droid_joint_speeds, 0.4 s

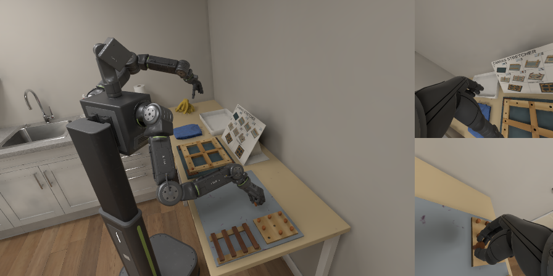R joints -36 20 44 109 10 -67 51, 201 -593 916, 0 -1 -100, 24 -97 0, 11, tips 12 26 104, 20 49 105, 6 51 105, -8 35 50, -18 34 45. L joints 122 1 -111 82 88 -69 82, 550 -91 1277, 0 0 -100, -100 0 0, 81, tips 13 10 103, 18 -89 104, 3 -90 105, -11 -90 102, -24 -88 86. Torso joints 884. Base. Camera -522 -829 1682, 73 48 -48, 50 -86 -8

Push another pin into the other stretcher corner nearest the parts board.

[0.18, 0.10, -0.48, 0.18, -0.09, -0.04, -0.13, 1.00, 0.001, 0.008, -0.001, 0.000, 0.000, 0.000, 0.000, -0.004, -0.001, 0.000, 0.000, -0.004, -0.001, 0.003, -0.001, 0.00, 0.00, 0.00, 0.00, 0.00, 0.00, 0.00, 0.00, 0.000, 0.000, 0.000, 0.000, 0.000, 0.000, 0.000, 0.000, 0.000, 0.000, 0.000, 0.000, 0.000, 0.000, 0.000, -0.001, 0.000, 0.000, 0.000]
